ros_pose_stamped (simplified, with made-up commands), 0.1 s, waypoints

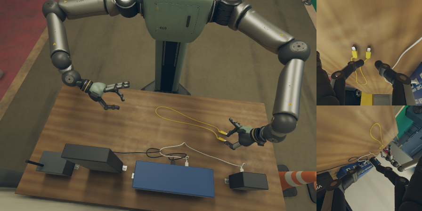R 494 -233 986, 17 85 -50, -63 48 61, 31, tips 0 -25 145, 23 103 129, 0 23 147, -23 102 129. L 582 330 880, -13 -41 -90, 95 -30 0, 24, tips 0 22 145, 23 -102 129, 0 -20 147, -23 -101 131. Base. Camera 876 -22 1724, -47 -2 -88, -10 99 2
right_pose: {position: {x: 0.4937, y: -0.2328, z: 0.9860}, orientation: {x: -0.255, y: 0.827, z: 0.441, w: 0.238}}
right_gripper: {position: 0.0307}
right_thumb: {thumb_x: 0.0000, thumb_y: -0.0252, thumb_z: 0.1450}
right_index: {index_x: 0.0230, index_y: 0.1030, index_z: 0.1289}
right_middle: {middle_x: 0.0000, middle_y: 0.0232, middle_z: 0.1468}
right_ring: {ring_x: -0.0230, ring_y: 0.1024, ring_z: 0.1291}
left_pose: {position: {x: 0.5817, y: 0.3302, z: 0.8796}, orientation: {x: 0.787, y: 0.577, z: -0.177, w: 0.129}}
left_gripper: {position: 0.0238}
left_thumb: {thumb_x: 0.0000, thumb_y: 0.0219, thumb_z: 0.1451}
left_index: {index_x: 0.0230, index_y: -0.1024, index_z: 0.1291}
left_middle: {middle_x: 0.0000, middle_y: -0.0197, middle_z: 0.1469}
left_ring: {ring_x: -0.0230, ring_y: -0.1007, ring_z: 0.1309}
base: {forward: 0.0000, left: 0.0000, turn_left: 0.000}

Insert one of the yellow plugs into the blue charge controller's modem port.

right_pose: {position: {x: 0.4930, y: -0.2324, z: 0.9869}, orientation: {x: -0.252, y: 0.830, z: 0.436, w: 0.238}}
right_thumb: {thumb_x: 0.0000, thumb_y: -0.0250, thumb_z: 0.1450}
right_index: {index_x: 0.0230, index_y: 0.1029, index_z: 0.1290}
right_middle: {middle_x: 0.0000, middle_y: 0.0239, middle_z: 0.1472}
right_ring: {ring_x: -0.0230, ring_y: 0.1021, ring_z: 0.1298}
left_pose: {position: {x: 0.5765, y: 0.3227, z: 0.8500}, orientation: {x: 0.787, y: 0.577, z: -0.177, w: 0.129}}
left_gripper: {position: 0.0239}
left_thumb: {thumb_x: 0.0000, thumb_y: 0.0218, thumb_z: 0.1452}
left_index: {index_x: 0.0230, index_y: -0.1025, index_z: 0.1290}
left_middle: {middle_x: 0.0000, middle_y: -0.0196, middle_z: 0.1469}
left_ring: {ring_x: -0.0230, ring_y: -0.1030, ring_z: 0.1287}
base: {forward: 0.0004, left: 0.0000, turn_left: 0.001}
